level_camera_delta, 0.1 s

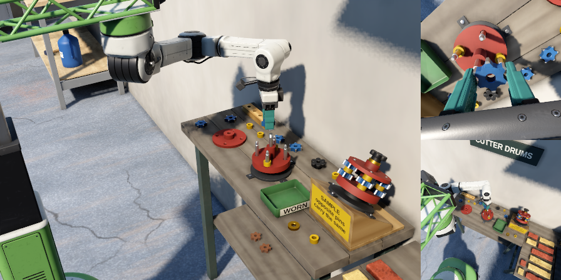R 136 816 1436, -1 100 0, -3 0 100, 44. Base. Camera 990, -3 52 85, 100 7 0

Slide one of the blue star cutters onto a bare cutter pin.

R535496471500509500489 B500500500
